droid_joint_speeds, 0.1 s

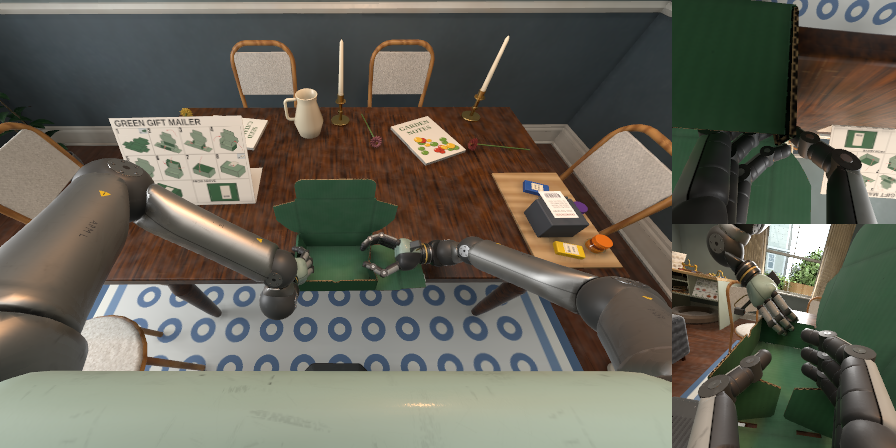R joints 39 43 -79 70 -23 64 101, 466 -90 849, -5 100 0, 96 5 26, 33, tips 0 -24 144, 23 28 146, 0 27 146, -23 28 146. L joints 77 21 -129 117 -59 -80 95, 476 119 829, 77 0 -64, -1 100 0, 14, tips 0 13 142, 23 -21 146, 0 -19 147, -23 3 140. Torso joints 779. Base. Head 0 55. Camera 125 -1 1497, 57 0 -82, 0 -100 0

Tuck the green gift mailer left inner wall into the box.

[0.00, 0.00, 0.00, -0.01, 0.00, 0.01, 0.00, 0.70, 0.000, 0.000, 0.000, 0.000, 0.000, 0.000, 0.000, 0.000, 0.000, 0.000, 0.000, 0.000, -0.01, 0.00, 0.01, 0.00, -0.01, 0.00, -0.01, 0.84, 0.000, 0.012, 0.003, 0.000, 0.000, 0.000, 0.000, 0.000, 0.000, 0.000, -0.034, 0.006, 0.000, 0.000, 0.000, 0.00, 0.00, 0.00]
